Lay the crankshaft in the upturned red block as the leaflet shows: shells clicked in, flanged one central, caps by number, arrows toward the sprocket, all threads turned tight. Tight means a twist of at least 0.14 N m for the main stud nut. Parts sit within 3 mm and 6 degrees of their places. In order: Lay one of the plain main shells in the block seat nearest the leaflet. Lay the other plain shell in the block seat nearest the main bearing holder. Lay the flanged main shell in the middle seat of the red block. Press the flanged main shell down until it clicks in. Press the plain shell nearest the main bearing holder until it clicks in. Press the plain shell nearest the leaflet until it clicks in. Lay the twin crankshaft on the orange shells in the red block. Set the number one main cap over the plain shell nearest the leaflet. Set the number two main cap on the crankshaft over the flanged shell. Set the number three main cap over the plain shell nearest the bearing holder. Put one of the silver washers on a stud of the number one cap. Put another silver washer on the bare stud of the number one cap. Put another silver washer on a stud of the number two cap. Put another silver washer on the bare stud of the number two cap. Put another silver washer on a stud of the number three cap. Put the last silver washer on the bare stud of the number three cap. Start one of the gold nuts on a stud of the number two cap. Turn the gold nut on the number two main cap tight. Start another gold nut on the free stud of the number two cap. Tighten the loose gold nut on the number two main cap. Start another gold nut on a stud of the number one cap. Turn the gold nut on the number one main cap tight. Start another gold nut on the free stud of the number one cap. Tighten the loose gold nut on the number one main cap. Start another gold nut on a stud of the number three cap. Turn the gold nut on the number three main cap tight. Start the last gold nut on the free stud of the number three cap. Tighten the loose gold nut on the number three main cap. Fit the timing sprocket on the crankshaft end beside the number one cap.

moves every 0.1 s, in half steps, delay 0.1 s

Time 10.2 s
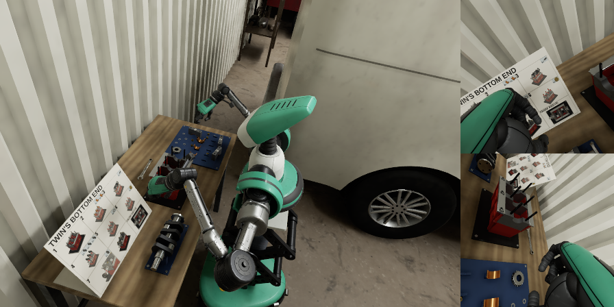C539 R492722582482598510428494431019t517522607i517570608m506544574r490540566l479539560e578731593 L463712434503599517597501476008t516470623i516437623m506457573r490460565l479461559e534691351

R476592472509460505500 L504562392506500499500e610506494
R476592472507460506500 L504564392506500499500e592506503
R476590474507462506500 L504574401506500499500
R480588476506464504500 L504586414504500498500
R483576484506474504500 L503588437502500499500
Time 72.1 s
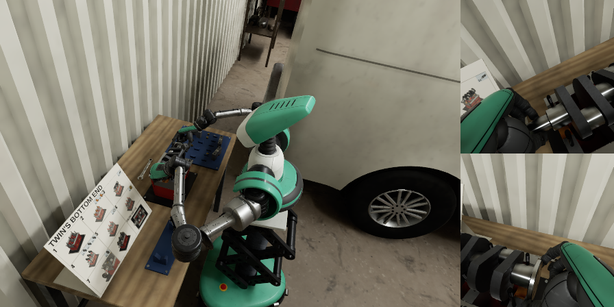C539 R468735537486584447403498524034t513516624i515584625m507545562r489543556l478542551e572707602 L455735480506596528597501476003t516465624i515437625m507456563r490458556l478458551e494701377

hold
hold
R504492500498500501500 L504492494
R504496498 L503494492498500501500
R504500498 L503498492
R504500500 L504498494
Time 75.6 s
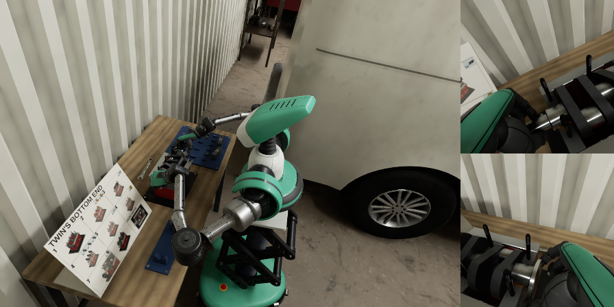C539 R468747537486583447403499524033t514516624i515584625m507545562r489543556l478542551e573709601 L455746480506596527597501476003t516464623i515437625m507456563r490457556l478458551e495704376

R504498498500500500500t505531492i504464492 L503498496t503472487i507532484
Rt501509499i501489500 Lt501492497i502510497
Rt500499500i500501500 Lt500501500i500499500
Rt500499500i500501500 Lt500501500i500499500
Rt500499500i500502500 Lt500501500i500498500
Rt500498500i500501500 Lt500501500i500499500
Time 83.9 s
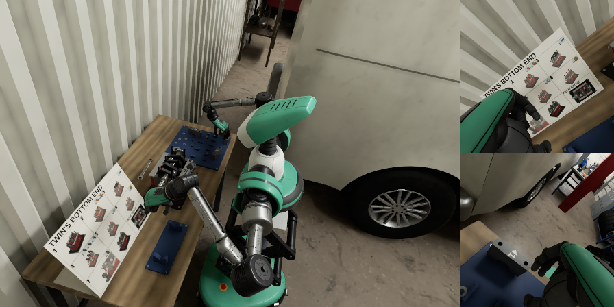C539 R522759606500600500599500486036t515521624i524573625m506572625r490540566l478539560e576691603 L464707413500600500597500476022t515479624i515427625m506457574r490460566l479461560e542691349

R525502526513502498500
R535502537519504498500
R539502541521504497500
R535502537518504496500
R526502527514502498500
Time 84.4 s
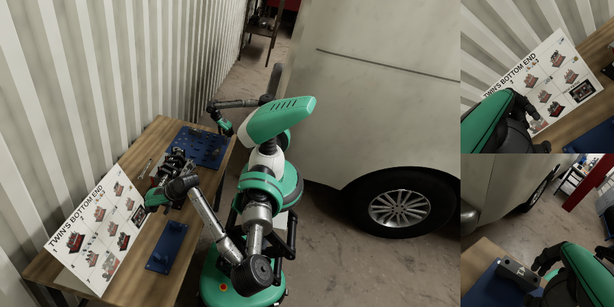C539 R528760612501599510599500484036t515521624i524573625m506572625r490540566l478539560e582694603 L464707413500600500597500476022t515479624i515427625m506457574r490460566l479461560e542691349

R514502516508502498500
hold
R500500500502500499500
hold
R500502500
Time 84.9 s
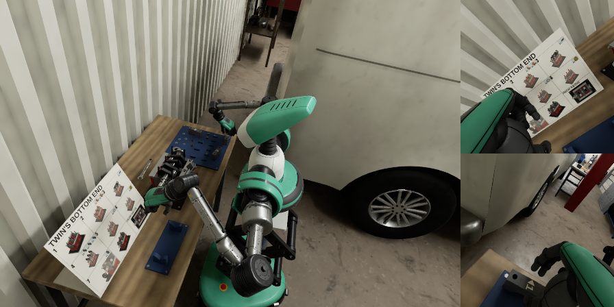C539 R533760618503598519598500482036t515521624i524573625m506572625r490540566l478539560e585695603 L464707413500600500597500476022t515479624i515427625m506457574r490460566l479461560e542691349

R500514500
R500526500500502500500
R500528500
R500524500
R500514500500500500500
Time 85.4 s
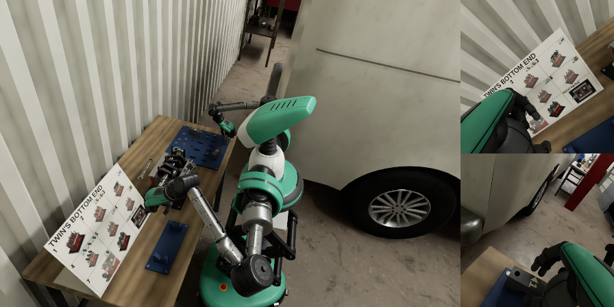C539 R533765618504598519598500481036t515521624i524573625m506572625r490540566l478539560e583695603 L464707413500600500597500476022t515479624i515427625m506457574r490460566l479461560e542691349

hold
hold
hold
Rt500506500i500495500m500495500
hold
Ri500495500m500495500
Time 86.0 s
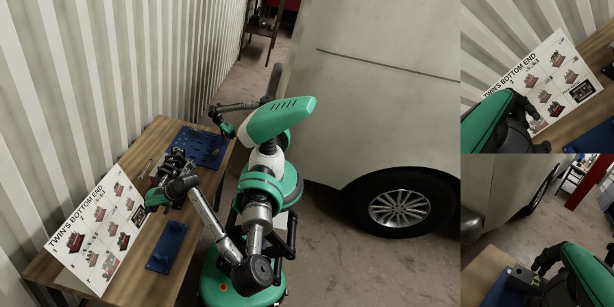C539 R533767618504598519598500481035t515522624i524572625m506572625r490540566l478539560e583695603 L464707413500600500597500476022t515479624i515427625m506457574r490460566l479461560e542691349

Rt500505500i500495500m500495500
Rt500504500i500495500m500495500
Rt500504500i500494500m500495500
Rt500504500i500500499m500500499
Rt500501499i500498499m500498499
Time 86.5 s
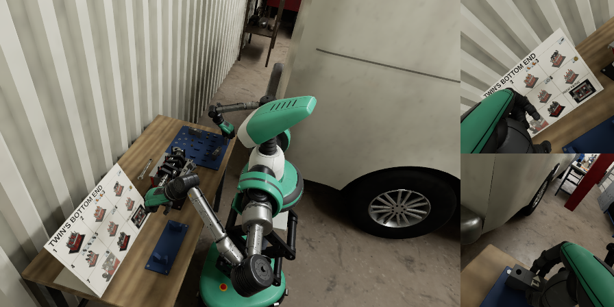C539 R533766618504598519598500481020t515530625i524565626m506565626r490540566l478539560e583695603 L464707413500600500597500476022t515479624i515427625m506457574r490460566l479461560e542691349

Rt501512496i499493498m500493497r500500499l500501498
Rt502522492i498486496m500487495r500500497l501500497
Rt503529488i498483494m499484493l501501497
Rr500500497l501501497
R499488498r500500497
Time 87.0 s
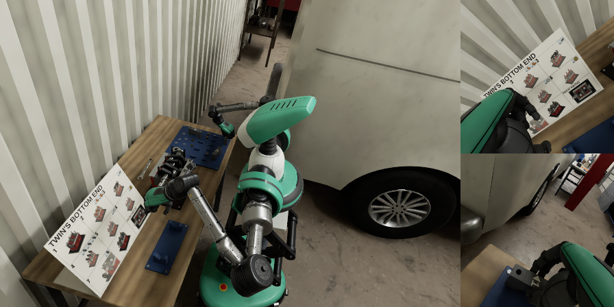C539 R533767618504598519598500481016t515532624i524563625m506563625r490540564l479539557e583695603 L464707413500600500597500476022t515479624i515427625m506457574r490460566l479461560e542691349

R496468495500502500500i497485495l500500498
R492458488500504500500r500500497l500500498
R489460481500508500500
R485468478500510500500r500501497l500501498e485482501 Le501500502
R485472478500510500500e483476501 Le501500502
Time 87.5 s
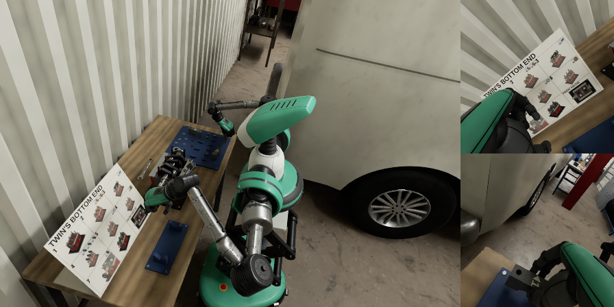C539 R532761616504598519598500479016t515532624i524563625m505563625r490540560l479540554e583694603 L464707413500600500597500476022t515479624i515427625m506457574r490460566l479461560e542691349

R486474480500508500500e486478502
R484470475500510500500i498484494r500501498l500501498e482480500 Le501500502
R467450454500520500500e467464496
R449430429500530500500
R438422416500536500500r499501499
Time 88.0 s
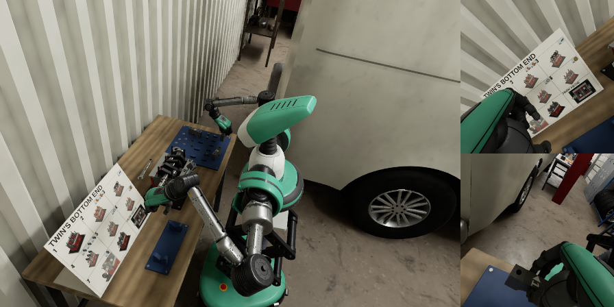C539 R526752608506598518594500467016t515532624i524563625m505563625r490542557l478542551e577687603 L464707413500600499597500476022t515479624i515427625m506457574r490460566l479461560e542691349

R432424413500538500500e439464489
R430430412498538501500e435466484
R427434411498536501500e434460478
R425434412498536501500e439460474
R424434410498538501500e439462469
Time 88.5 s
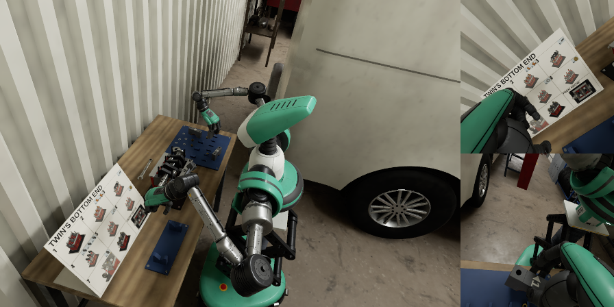C539 R508733584512598516578500437016t515532624i524563625m505563625r489542556l478542551e560676599 L464707413500600500597500476022t515479624i515427625m506457574r490460566l479461560e542691349

R426436409499538503500e442478472
R426436409499536503500e443482469
R428440408498536501500e444480465
R428446404498538501500e446490466
R433456395499538503500e451492466
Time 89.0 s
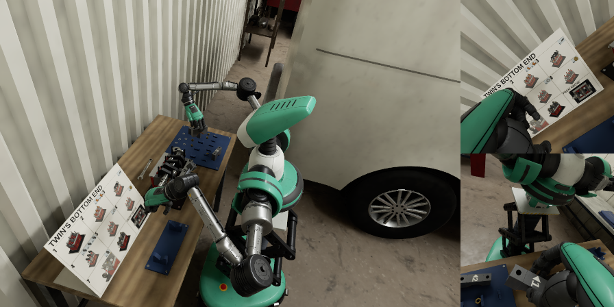C539 R488716560517598510552500415016t515532624i524563625m505563625r489542556l478542551e544668590 L464707413500600500597500476022t515479624i515427625m506457574r490460566l479461560e542691349

R436468389499538503500e456500468
R443480383499538503500e456514472
R450492380499538503500e458524476
R454498378497538504500e458530476
R455500377496538502500e458518467
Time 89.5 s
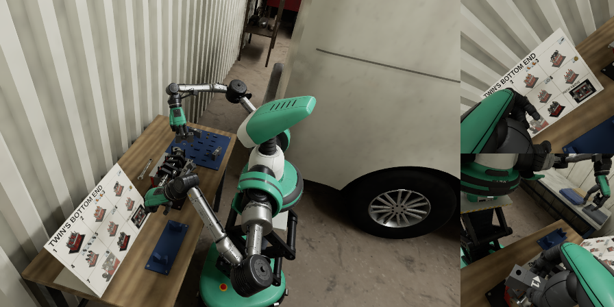C539 R473710533519598505523501403016t515532624i524563625m505563625r489543556l478542551e530670581 L464707413500600500597500476022t515479624i515427625m506457574r490460566l479461560e542691349

R455502377498538501500e462498456
R455500382499536503500e466488452
R462504396497532504500e468504460
R469506415497526504500e474512468
R482520447497518504500e483512482
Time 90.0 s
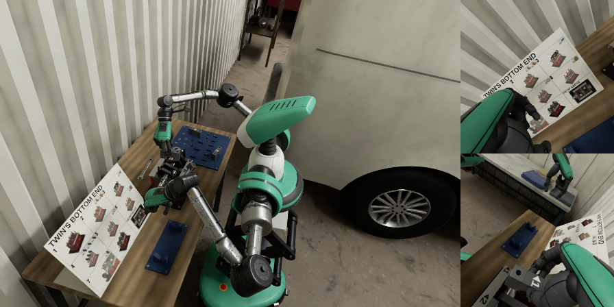C539 R461711500520598499489501401016t515532624i524563625m505563625r489543556l478542551e520671569 L464708413500600500597500476022t515479624i515427625m506457574r490460566l479461560e542691349

R490526474
R496518491499504503500
hold
hold
R500494500498500501500
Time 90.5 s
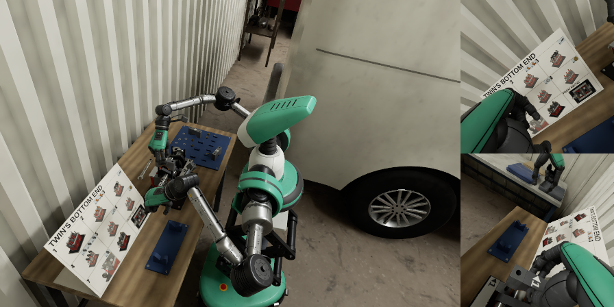C539 R457716490518598496478500402016t515532624i524563625m505563625r489543556l478542551e517673566 L464708413500600500597500476022t515479624i515427625m506457574r490460566l479461560e542691349

hold
R499500498499502498500
R499504498498504496500
R501506497498502496500
R500504500
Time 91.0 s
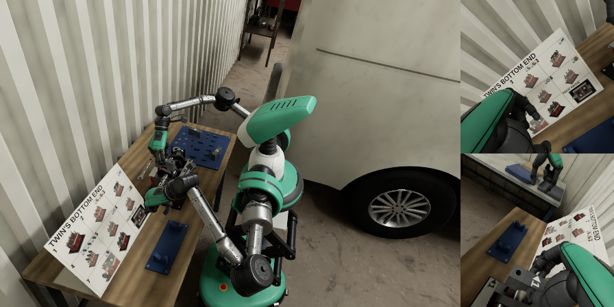C539 R457717490519598495477500403016t515532624i524563625m505563625r489543556l478542551e517674566 L464707413500600500597500476022t515479624i515427625m506457574r490460566l479461560e542691349

R500504500
R502504499
R502504499
R500504500
R500502500
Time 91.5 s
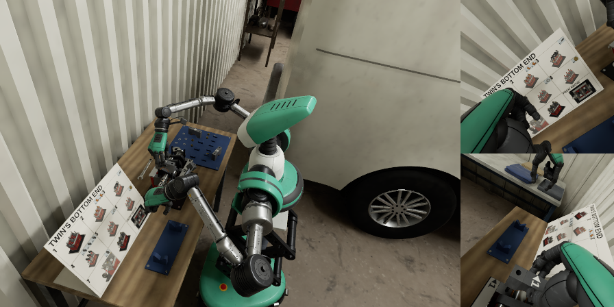C539 R457719490520598495477499403016t515532624i524563625m505563625r489543556l478542551e516675566 L464707413500600500597500476022t515479624i515427625m506457574r490460566l479461560e542691349

R502502499
R502504499t504529488i497484494m501486494
R502504499
R502504499
R502502499
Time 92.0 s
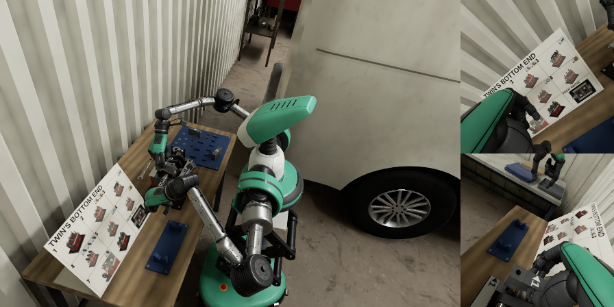C539 R457722490520598495477499403016t515532624i524563625m507563625r489543556l478542551e516676567 L464707413500600500597500476022t515479624i515427625m506457574r490460566l479461560e542691349

R500502500
R500504500
R502504499
R502506499
R500504500
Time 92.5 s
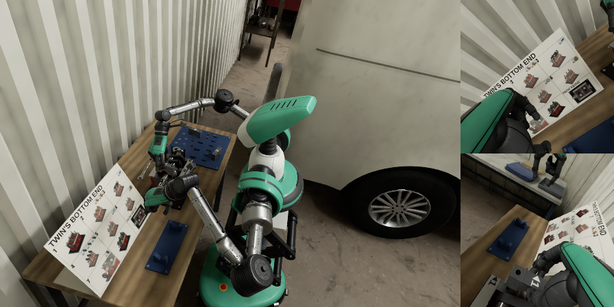C539 R457724490520598495477499403016t515532624i524563625m507563625r489543556l478542551e516677567 L464707413500600500597500476022t515479624i515427625m506457574r490460566l479461560e542691349

R502504499
R502504499
R502506499
R500506500e499498498
R500506500e499498498
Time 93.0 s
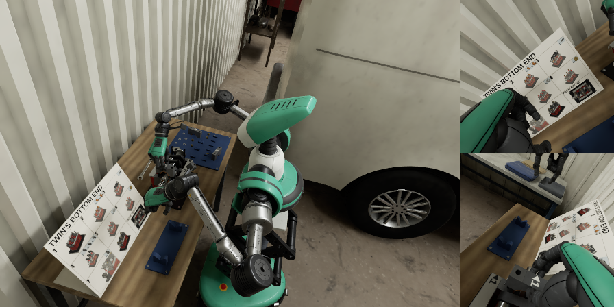C539 R457726490520598495477499403016t515532624i524563625m507563625r489543556l478542551e516679567 L464707413500600500597500476022t515479624i515427625m506457574r490460566l479461560e542691349

R502506499
R502508499
R500508500
R500506500
R502506499
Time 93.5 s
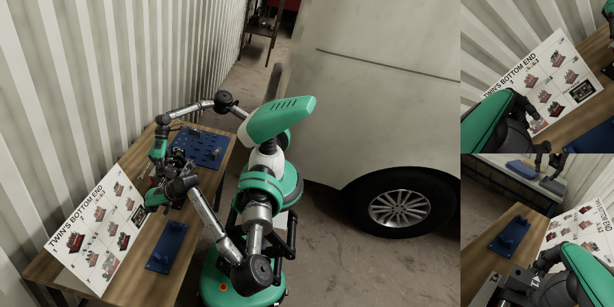C539 R457729490520598495477499403016t515532624i524563625m507563625r489543556l478542551e516679567 L464707413500600500597500476022t515479624i515427625m506457574r490460566l479461560e542691349

R502506499
R502506499
R499506498
R499506498
R502506499
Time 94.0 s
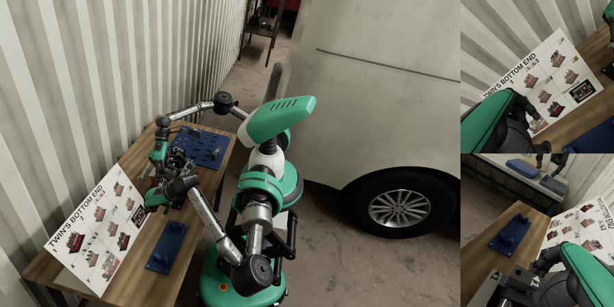C539 R457732490520598495477499403016t515532624i524563625m507563625r489543556l478542551e515681567 L464707413500600500597500476022t515479624i515427625m506457574r490460566l479461560e542691349

R502506499t505529487m498487494
R502506499
R502502499
R500496500
hold
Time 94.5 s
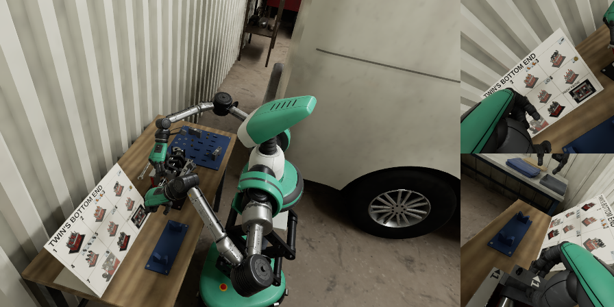C539 R457734490520598495477499403016t516532624i523563625m506563625r489543556l478542551e515682568 L464707413500600500597500476022t515479624i515427625m506457574r490460566l479461560e542691349

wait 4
R501500497t503522492i498488496m500490496
R501500497500502500500t501508498i499496499m500496499
Rt500499500i500501500m500501500
R500496500i500502500m500502500
R500476500500498500500t500499500i500502500m500502500
R504454505500496500500t501499500i500503500m500502500
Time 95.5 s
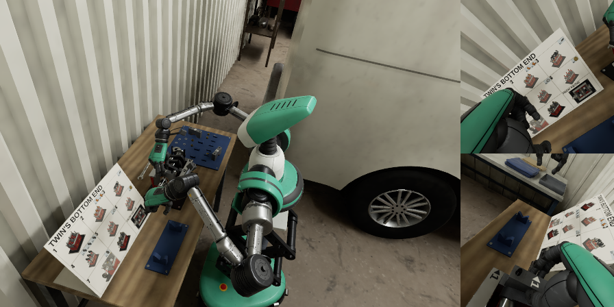C539 R457734489520598494476499403020t515529624i523564625m506564625r489543556l478542551e515682568 L464707413500600500597500476022t515479624i515427625m506457574r490460566l479461560e542691349

R521446526500488504500t500495500i500505500m500505500r500499501l500499501
R540448552499478507500t500492500i500507500m500507500r501497503e532480540
R558464581498468510500m500506500r500498506l501498505e548488559
R572480601499460512500r500499505l501499503
R578488609498456514500l501499503
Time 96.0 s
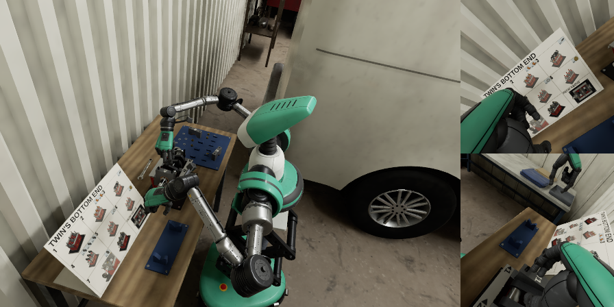C539 R462722497516599496488498401032t515523624i523570625m506571625r490540558l478541552e522678576 L464707412500600500597500476022t515479624i515427625m506457574r490460566l479461560e542691349

R578490609498454514500r500500502l500499504e570514564
R578490609499454512500r500500502e576510557
R578490609499454512500r500500502l500500503e579510551
R578500609497454512500r500500502
R578512609497454512500r500500502l501500501
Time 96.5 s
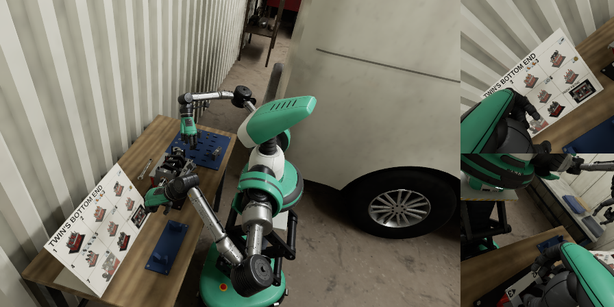C539 R484719530501600498533498406036t515521624i523572625m506573625r490540564l478539558e543682594 L464707413500600500597500476022t515479624i515427625m506457574r490460566l479461560e542691349

R575532608494452512500
R571548604494452510500
R568562598493454508500
R566572593491454509500
R562580590491454509500
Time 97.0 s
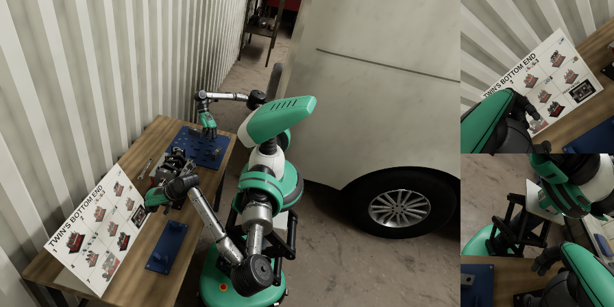C539 R504728558491599490570499428036t515521624i523572625m506573625r490540566l479539560e566690602 L464707413500600500597500476022t515479624i515427625m506457574r490460566l479461560e542691349

R557584584490458507500
R547590566494466505500
R533590546495476504500
R518576525498488501500
R507556510500496500500
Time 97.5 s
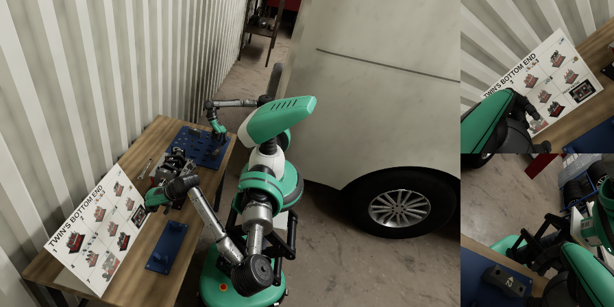C539 R516749576489597479589501454036t515521624i523572625m506573625r490540566l479539560e579695603 L464707413500600500597500476022t515479624i515427625m506457574r490460566l479461560e542691349

R502530504
hold
hold
hold
R501516497
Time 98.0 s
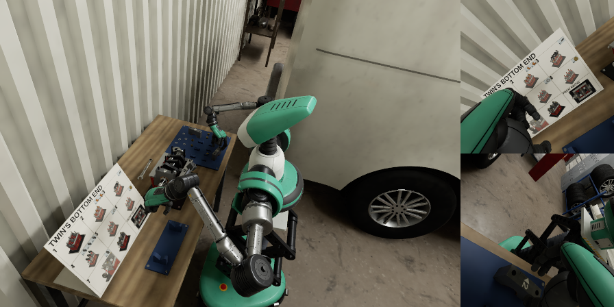C539 R518759578489597478590501457036t515521624i523572625m506573625r490540566l479539560e579696603 L464707413500600500597500476022t515479624i515427625m506457574r490460566l479461560e542691349

R501532497
R500536500e487498502
R500528500
R500514500
hold
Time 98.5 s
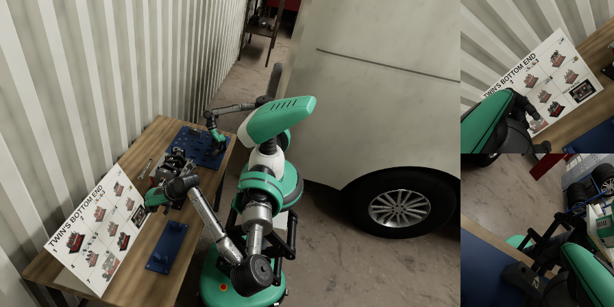C539 R518766578489597478590500457036t515521624i523572625m506573625r490540566l479539560e577696603 L464707413500600500597500476022t515479624i515427625m506457574r490460566l479461560e542691349

hold
hold
Rt500505500i500495500m500495500
hold
Ri500495500m500495500
Rt500504500i500495500m500495500
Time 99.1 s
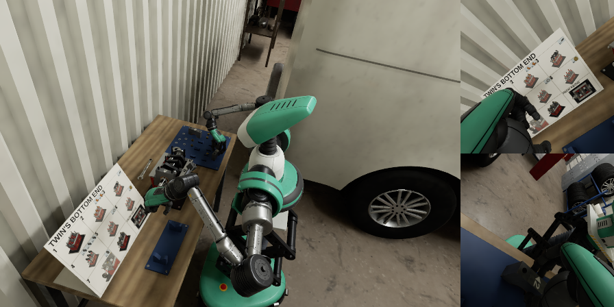C539 R518766578489597478590501457028t515525624i523568625m506568625r490540566l479539560e577696603 L464707413500600500597500476022t515479624i515427625m506457574r490460566l479461560e542691349

Ri500495500m500495500
Rt500503500i500495500m500495500
Rt500504500i501500500m500500499
hold
Rt500504500i500501500m500501500
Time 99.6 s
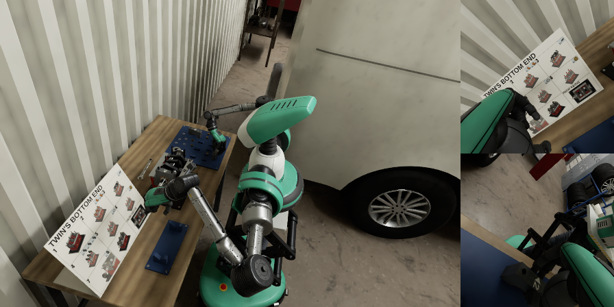C539 R518766578489597478590501457021t515529624i524565626m506565625r490540566l479539560e577696603 L464707413500600500597500476022t515479624i515427625m506457574r490460566l479461560e542691349

Rt500503499i499496499m500497499
Rt501514495i498489497m499491497r500501498l500501498
Rt502525490i498484495m499486494r500500497l501500497
R500490500t503528488i498483494m499485493r500500497l501500497
R500470500m500486494r500500497l501500497
R498446496r500500497
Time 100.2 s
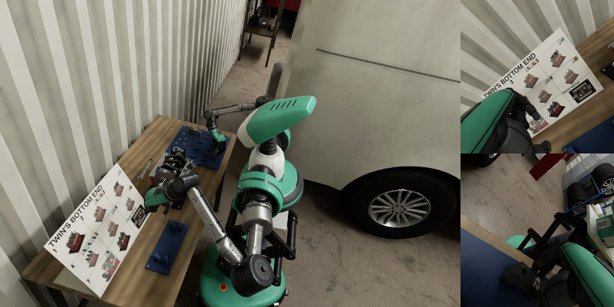C539 R518765578489597478590501457016t515532624i524563625m506563625r490540563l479539557e577696603 L464707413500600500597500476022t515479624i515427625m506457574r490460566l479461560e542691349

R497422493500504500500l500500498
R487408482500512500500r500501497l500500498
R473400466500522500500
R458400449500532500500r500501497l500501498
R450406437499540498500
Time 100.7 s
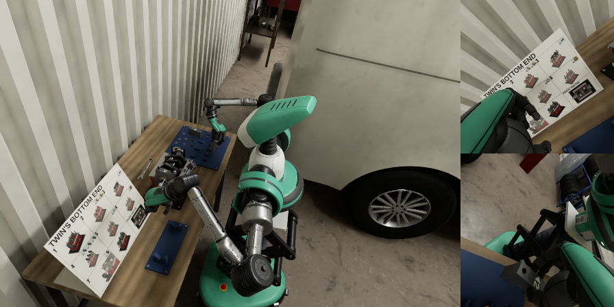C539 R514743573486597480584501446016t516532624i525563625m507564625r490541559l479539554e579694603 L464707413500600500597500476022t515479624i515427625m506457574r490460566l479461560e542691349

R448412432499546498500
R445412431500548500500r500501499l500501499
R443416427499548503500
R439422423499548503500e458470495
R434434416498548501500m498485493r499501499l500501499e454468491
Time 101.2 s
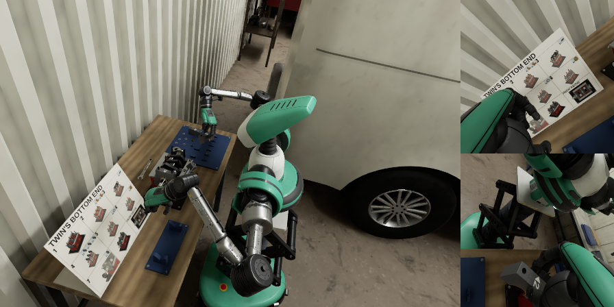C539 R498720554480597488554501416016t516532624i525563625m507564625r490542557l478541552e570690603 L464707413500600500597500476022t515479624i515427625m506457574r490460566l479461560e542691349

R430448412499550503500e448472487
R425466407499550503500e443474483
R422482406499550503500e437476479
R422492404499548503500e436472473
R422498406499546503500e436470468
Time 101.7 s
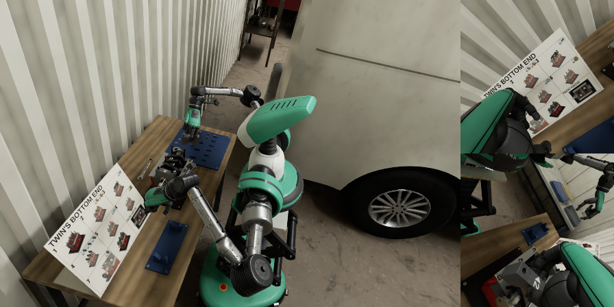C539 R478711530477597498511501401016t516532624i524563625m506563625r490542556l478542551e554682598 L464707413500600500597500476022t515479624i515427625m506457574r490460566l479461560e542691349

R430502413500542504500e438470463
R441506426500536504500e448476465
R456512450498526505500e463486473
R476524474497514504500e480496485
R490524489499506503500
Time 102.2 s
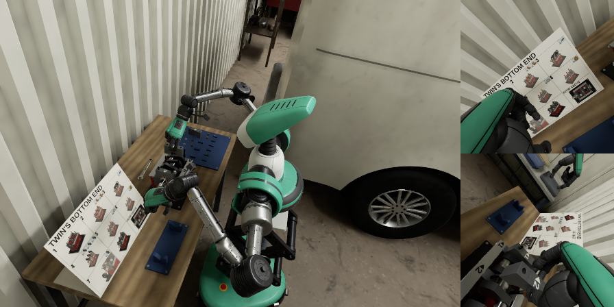C539 R463713510477597505479501402016t516532624i524563625m506563625r490542556l478542551e538675589 L463708412500600500597500476022t515479624i515427625m506457574r490460566l479461560e542691349

hold
hold
hold
hold
R500500500
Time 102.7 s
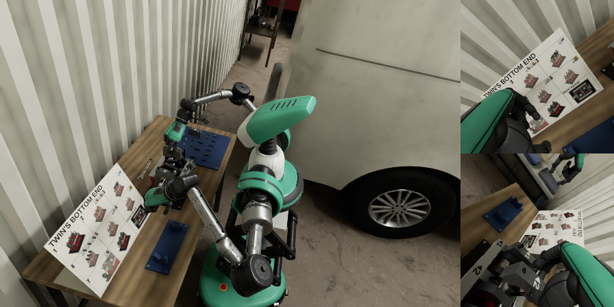C539 R462716510476597506478500402016t516532624i524563625m506563625r490542556l478542551e537675588 L464707413500600500597500476022t515479624i515427625m506457574r490460566l479461560e542691349

R498504501499500503500
R498506501
R500504500
R502504499
R502504499
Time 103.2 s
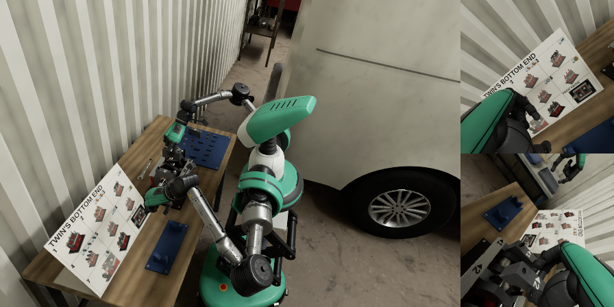C539 R462718510475597505478500402016t516532624i524563625m506563625r490542556l478542551e537676589 L464707413500600500597500476022t515479624i515427625m506457574r490460566l479461560e542691349

R501504502
R500504500
R502504499500502500500
R504504498
R502502499
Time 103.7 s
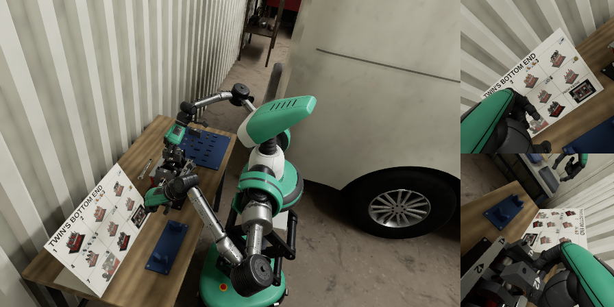C539 R462720510475597506477500403016t516532624i524563625m506563625r490542556l478542551e537677589 L464707413500600500597500476022t515479624i515427625m506457574r490460566l479461560e542691349

R502502499
R502504499
R502504499
R500504500
R501502502
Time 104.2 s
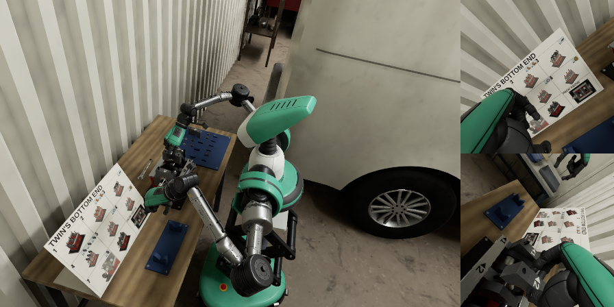C539 R462723510475597505477500403016t516532624i524563625m506563625r490542556l478542551e537678589 L464707413500600500597500476022t515479624i515427625m506457574r490460566l479461560e542691349

R503502501
R502504499
R502504499
R502504499
R502506499
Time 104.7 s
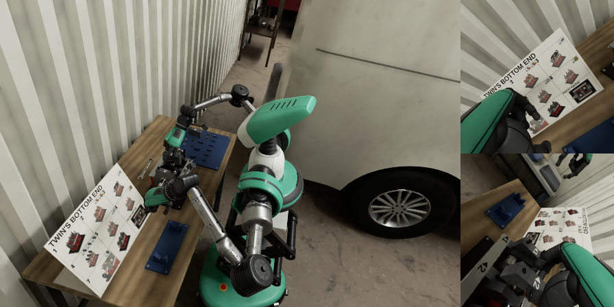C539 R462725510475597505477500403016t516532624i524563625m506563625r490542556l478542551e537679589 L464707413500600500597500476022t515479624i515427625m506457574r490460566l479461560e542691349

R502506499
R500506500
R500506500
R503506501
R503506501
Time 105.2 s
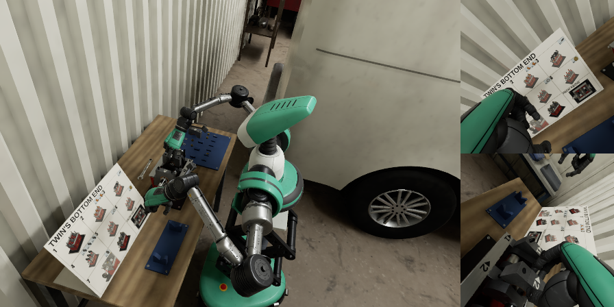C539 R462727510475597505477500403016t516532624i524563625m506563625r490542556l478542551e537680589 L464707413500600500597500476022t515479624i515427625m506457574r490460566l479461560e542691349

R502508499
R502508499e499494498
R502506499t502527489i497483494m500486494r500501500
R502504499
R502506499
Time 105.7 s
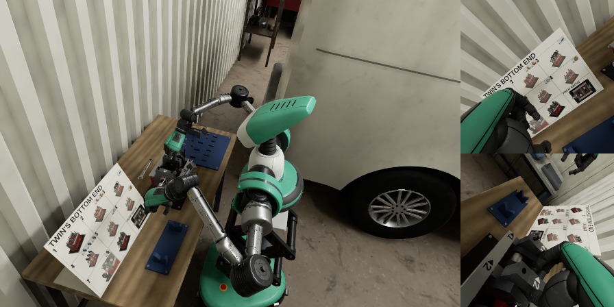C539 R462730510475597506477500403016t516532624i524563625m507563625r490543556l478542551e537680589 L464708413500600500597500476022t515479624i515427625m506457574r490460566l479461560e542691349

R502506499
R502506499
R500506500
R500506500
R502506499
